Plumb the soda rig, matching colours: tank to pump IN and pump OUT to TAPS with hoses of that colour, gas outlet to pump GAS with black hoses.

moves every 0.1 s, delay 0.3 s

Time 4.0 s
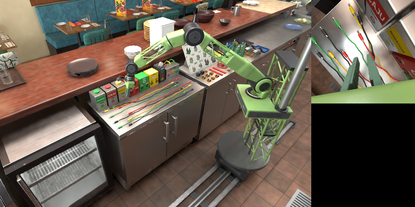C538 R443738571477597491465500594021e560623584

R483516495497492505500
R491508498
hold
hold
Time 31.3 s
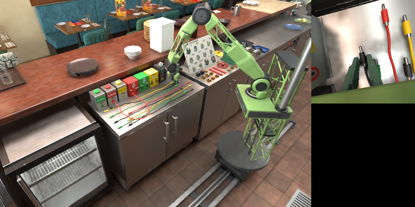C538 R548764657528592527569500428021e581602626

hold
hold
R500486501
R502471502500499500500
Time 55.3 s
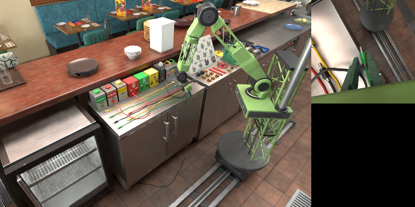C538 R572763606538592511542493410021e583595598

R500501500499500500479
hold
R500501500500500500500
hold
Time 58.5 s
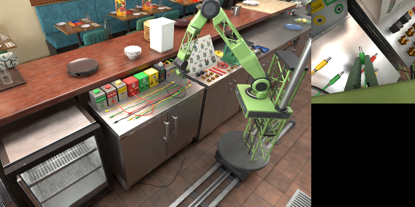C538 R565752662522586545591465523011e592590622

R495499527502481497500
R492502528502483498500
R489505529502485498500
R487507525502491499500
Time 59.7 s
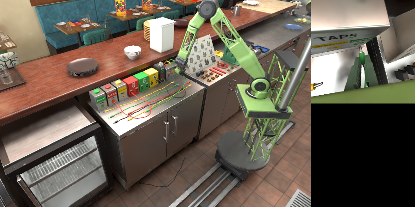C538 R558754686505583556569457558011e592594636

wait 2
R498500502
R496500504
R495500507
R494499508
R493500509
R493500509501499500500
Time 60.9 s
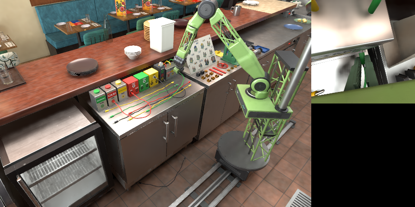C538 R554754690505583556568456559011e592595638

R491500513503499502500
hold
R496500506502500501500
R498500502501500500500
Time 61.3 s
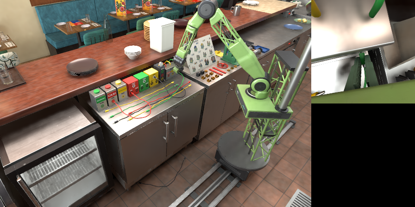C538 R553754691504583556568457559012e592595639

R500500501500500500500
R501500500
hold
hold
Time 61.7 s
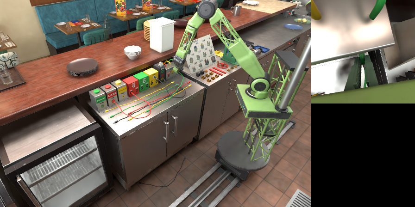C538 R553754691505583556568457559011e592595639

R502500500500501500510
R502500499500501500509
hold
hold
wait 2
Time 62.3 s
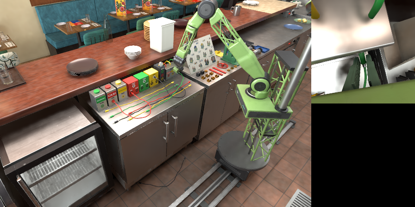C538 R554754691505583556569457559021e592595639

R499494496
R497484487499499500500
R492479475497496500500
R485483464493492501500
R478490457489489501500
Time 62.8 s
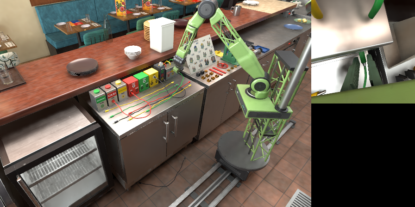C538 R553753689505583556569457559021e592594638

R476494455488486501500
R474497454488485500500
R474498452488484499500
R473498450489483499500
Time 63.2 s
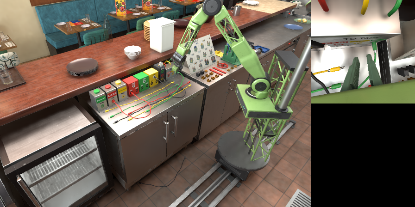C538 R547746674497589546561465571021e597587629

R473499450490483499500
R473500449491483500500
R473501449492482500500
R473501449494482500500
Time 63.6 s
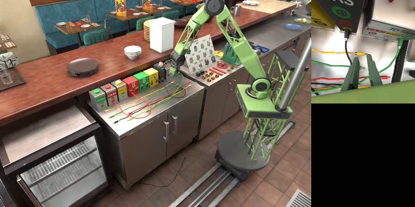C538 R535745653490595530541477588021e598585621

R472501449494483500500
R473502449494483500500
R473502450495482500500
R473503450495482501500
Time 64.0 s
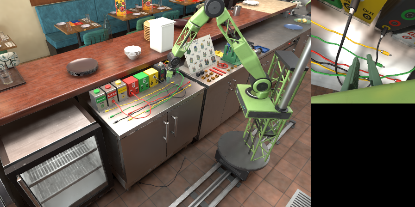C538 R524745631484597517517486597021e596585612

R473503449495483502500
R473504450495483502500
R473505450496483503500
R473505450496483504500
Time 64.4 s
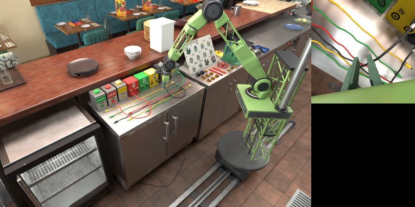C538 R513746610481598505492493599021e591588603

R473505450495484504500
R473506450495484505500
R473507450496484506500
R474507451496484506500
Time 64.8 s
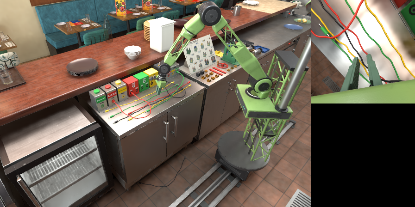C538 R501747588477597495468497595021e586593594

R474508452495484506500
R477507459496486505500
R483505467497490504500
R489503480497494503500
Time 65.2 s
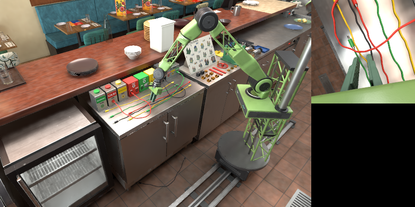C538 R490751567472594483446500584021e580599585

R495501492
hold
R500501500500500500500
hold
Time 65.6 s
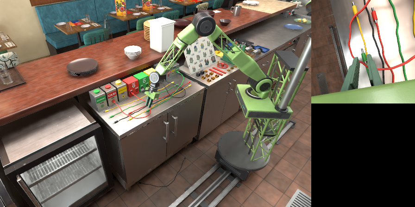C538 R484752555470592475436500577021e575604579

R500500500
hold
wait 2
R506501494503500502500
R513501487506499505500
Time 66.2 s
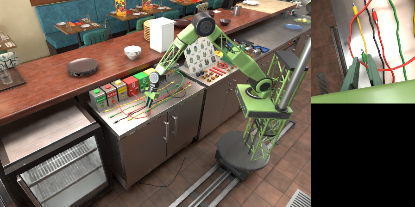C538 R483752555470592475436500577021e575604579

R518502480509499508500
R518505480510500508500
R514511485507500506500
R507515493504500503500
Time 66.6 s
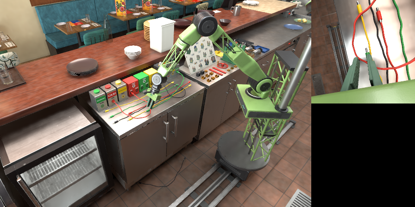C538 R487753551466592480435493576021e577603576

R502514500
R500508501
R495504507
R490502512
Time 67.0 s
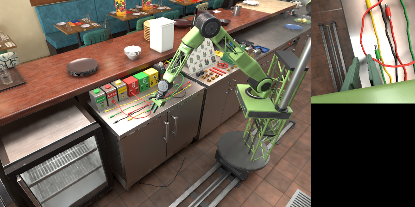C538 R491758546459591488436481575021e579602567

R487501515
R487499515
R487501516
R488501515
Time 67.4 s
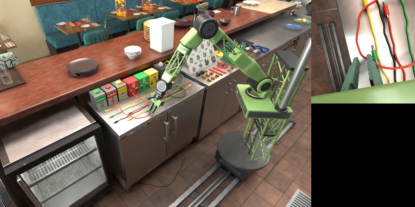C538 R489759550459591488436481575021e576604569

R492507509
R497512503
R500510499
hold
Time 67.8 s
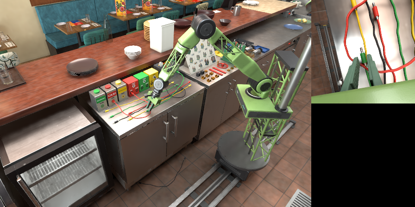C538 R484760556459590488436481575021e574606573

hold
hold
R499495500
R499485499
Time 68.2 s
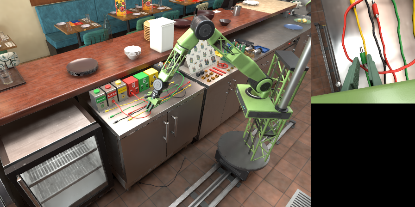C538 R484761556459590488436481575020e572608574

R500478500
R501476500
R500482501
R500492500
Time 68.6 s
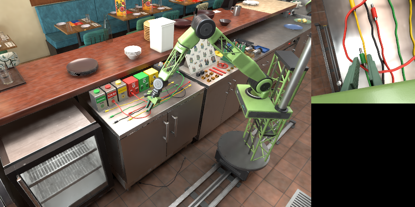C538 R483758556459590488436481575021e574606574

hold
hold
hold
hold
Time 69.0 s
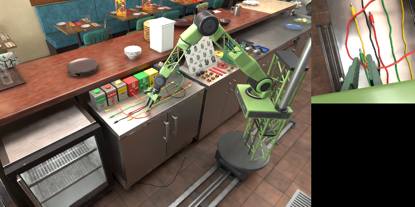C538 R484752556459591488436481575021e578602574

hold
R494504492497499497500
R488508483493499494500
R483514477490498492500
R484517476490498492500
R489520483493499495500
R495521492
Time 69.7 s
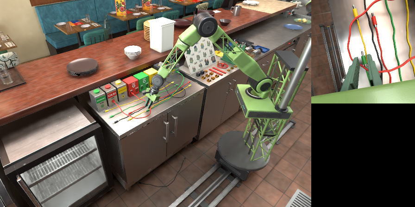C538 R481753553463592484435487575021e575605574

R499514498499500500500
R500509501
R500503508
R500501515
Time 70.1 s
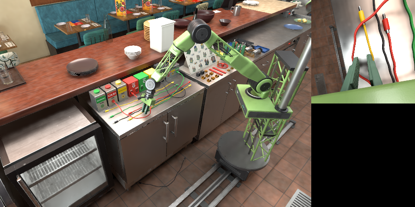C538 R477761546471592474433500574021e568614573

R507500518
R515500517
R518500516
R516501514
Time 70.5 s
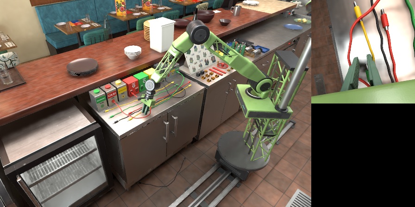C538 R476764549471592474433500574021e566615575

R510501509
hold
hold
hold
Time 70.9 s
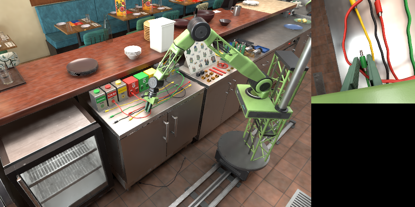C538 R483764555470592474433500574021e569612579

R500501500500500500479
hold
hold
hold
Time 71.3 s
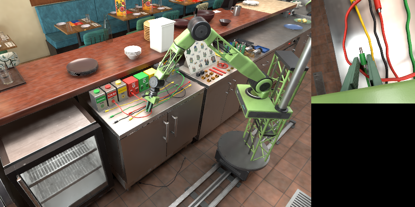C538 R484764556471592474433500574021e569611580

hold
hold
hold
R500500500500500500510
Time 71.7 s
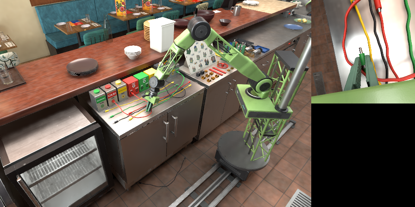C538 R484764556471592474433500574012e569611580

R500500499500500500509
hold
hold
R500501500
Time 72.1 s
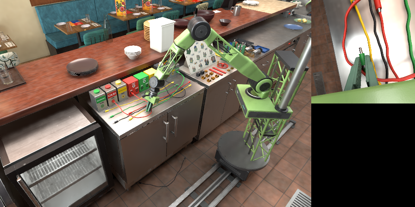C538 R484764556471592474433500574013e569611580

hold
R500496500
R501486500
R506478505
R514475513
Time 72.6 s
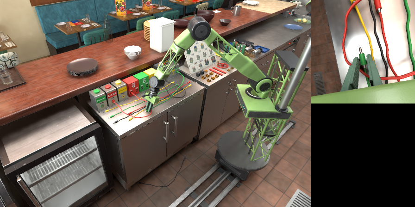C538 R484763556471592474433500574021e569611580

R521479520
R525483524
R523489522
R518492517
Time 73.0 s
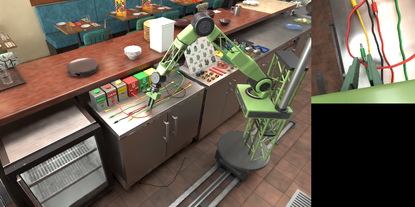C538 R488755560470592474433500575021e574605582

R511496510
R505498504
hold
hold
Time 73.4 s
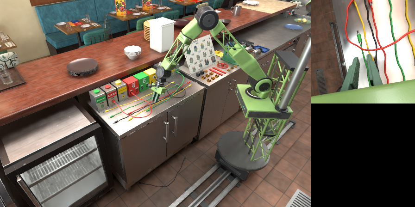C538 R496750568470592474433500575021e581597588

hold
hold
hold
hold
R499513499
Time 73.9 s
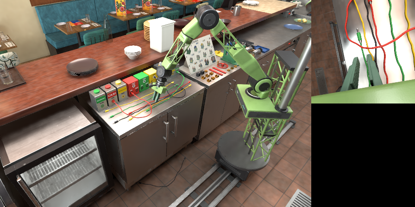C538 R497750569471592474433500574021e581597588

R499526499
R498532499
R499526499
R500517499
R500510499
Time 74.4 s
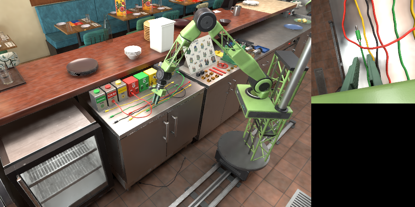C538 R497757568471592474433500574021e578600588

R500503500
hold
hold
R500501500500500500479
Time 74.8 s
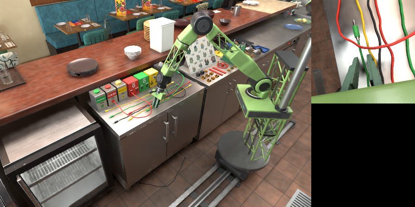C538 R497764568471592474433500574021e573605587

hold
hold
hold
R500500500
hold
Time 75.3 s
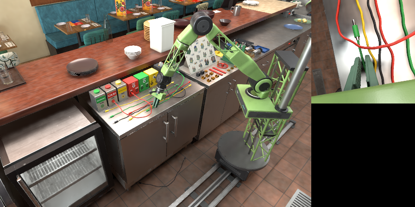C538 R497764568471592474433500574006e573606588

hold
hold
R510497506
R520494512
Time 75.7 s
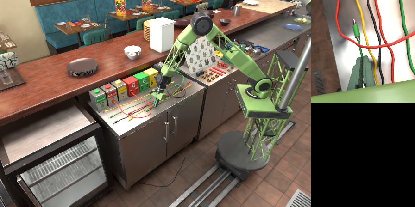C538 R497764568471592474433500574004e573606588

R529494516
R533499518500500499500
R534501520
R534500519
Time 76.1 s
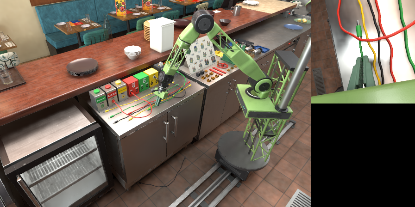C538 R502762571470592474433500574004e575603589

R530501516
R525500514
R514501508
hold
